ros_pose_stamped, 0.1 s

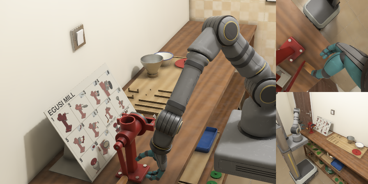R 368 302 128, 83 -2 -56, -56 0 -83, 50, tips 13 8 104, 18 71 105, 4 70 105. Base. Camera -56 1160 909, 39 -79 -47, -91 -40 -8
pose: {position: {x: 0.3676, y: 0.3023, z: 0.1279}, orientation: {x: -0.622, y: 0.628, z: -0.337, w: 0.325}}
gripper: {position: 0.0498}
thumb: {thumb_x: 0.0128, thumb_y: 0.0081, thumb_z: 0.1040}
index: {index_x: 0.0177, index_y: 0.0706, index_z: 0.1049}
middle: {middle_x: 0.0037, middle_y: 0.0704, middle_z: 0.1052}
base: {forward: 0.0000, left: 0.0000, turn_left: 0.000}

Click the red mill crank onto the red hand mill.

pose: {position: {x: 0.3841, y: 0.2941, z: 0.1713}, orientation: {x: -0.661, y: 0.669, z: -0.243, w: 0.237}}
gripper: {position: 0.0499}
thumb: {thumb_x: 0.0129, thumb_y: 0.0080, thumb_z: 0.1040}
index: {index_x: 0.0177, index_y: 0.0707, index_z: 0.1049}
middle: {middle_x: 0.0037, middle_y: 0.0711, middle_z: 0.1051}
base: {forward: 0.0000, left: 0.0001, turn_left: 0.000}
